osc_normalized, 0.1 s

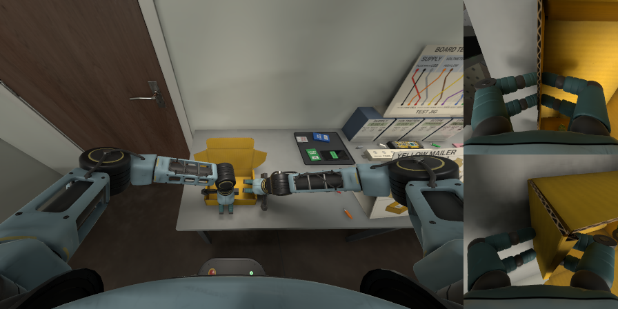R 449 -95 788, 36 32 -87, -5 94 33, 10, tips 19 -13 106, 19 13 104, -19 13 108, -19 -15 107. L 373 23 793, -4 0 -100, 100 2 -4, 0, tips 19 6 108, 19 -7 108, -19 -7 108, -19 6 107. Base. Head 0 52. Camera 128 -1 1452, 61 0 -79, 0 -100 0

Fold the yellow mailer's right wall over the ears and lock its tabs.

[0.000, -0.004, 0.001, 0.007, -0.012, 0.000, 0.82, 0.000, 0.000, 0.000, 0.000, 0.000, 0.000, 0.000, -0.004, -0.007, 0.000, 0.000, 0.000, 0.000, 0.000, 0.000, 0.000, 0.000, 0.000, 1.00, 0.000, 0.000, 0.000, 0.000, 0.000, 0.000, 0.000, 0.000, 0.000, 0.000, 0.000, 0.000, 0.000, 0.000, 0.000, 0.000, 0.000]
